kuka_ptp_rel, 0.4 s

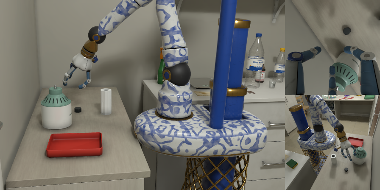R joints 63 11 37 124 -26 17 -117, 474 -236 939, 44 -26 -86, -26 88 -40, 69, tips 0 -42 146, 37 21 146, -37 21 146. Torso joints 465. Camera 434 1185 1310, -19 -94 -29, -98 19 3

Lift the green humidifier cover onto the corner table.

PTP_REL {A1 1.54, A2 2.90, A3 10.52, A4 -13.49, A5 6.58, A6 22.03, A7 -6.77}
GRIP(68.9)
